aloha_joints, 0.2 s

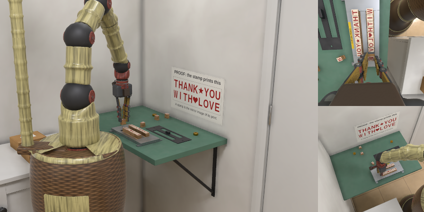R joints 11 9 38 97 0 36 128, 533 -93 82, 0 0 -100, -66 75 0, 21. Torso joints 257. Camera -1448 -416 723, 96 7 -28, 7 -100 1
[0.184, 0.165, 0.658, 1.685, -0.002, 0.629, 2.242, 0.16, 0.257]

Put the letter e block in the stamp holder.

[0.184, 0.172, 0.662, 1.684, 0.004, 0.621, 2.242, 0.08, 0.257]
